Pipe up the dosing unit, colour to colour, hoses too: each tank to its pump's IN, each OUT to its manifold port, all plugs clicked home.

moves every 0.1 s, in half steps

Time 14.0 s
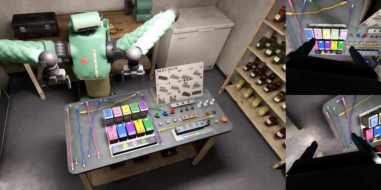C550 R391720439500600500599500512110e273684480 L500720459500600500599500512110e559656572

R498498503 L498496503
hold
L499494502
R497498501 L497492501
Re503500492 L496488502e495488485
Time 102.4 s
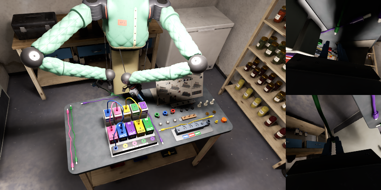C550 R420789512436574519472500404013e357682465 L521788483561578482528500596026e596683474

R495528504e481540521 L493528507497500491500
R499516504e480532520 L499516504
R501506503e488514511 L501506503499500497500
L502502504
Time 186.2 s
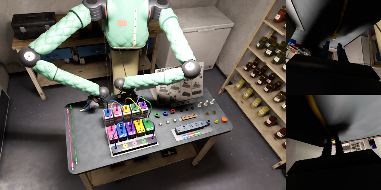C550 R411803459433570476535500406013e346690473 L508793497555580524459500591026e590693474

L502512504
L502526504
L502534504
L502530501
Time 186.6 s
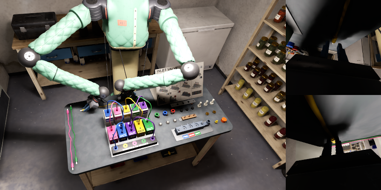C550 R411803459433571476535500406013e346690473 L508799497555580524459500591026e589696474

L502526501
L502520501
L501514503
L501506503
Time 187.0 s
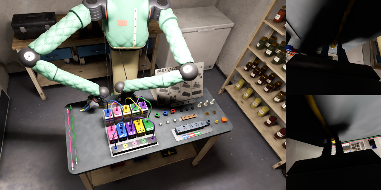C550 R411803459433571476535500406013e346690473 L508803497555580524459500591026e588699475

hold
hold
L501498503500500500474
hold
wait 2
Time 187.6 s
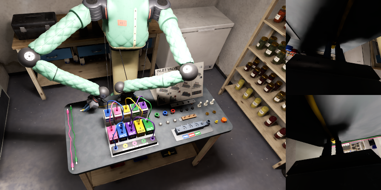C550 R411803459433571476535500406013e346690473 L508803497555580524459500591014e588699475

L503498502
hold
hold
hold
R502472504 L501474503
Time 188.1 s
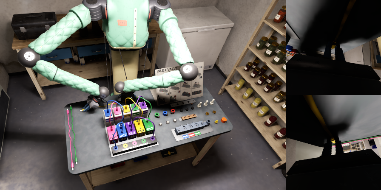C550 R411803459433571476535500406013e346690473 L509803497555580524459500591013e588699475

R504444505 L499444502
R507412504e486452500 L496412499
R508394505 L494394501
R507386504499500497500 L496388499499500502500
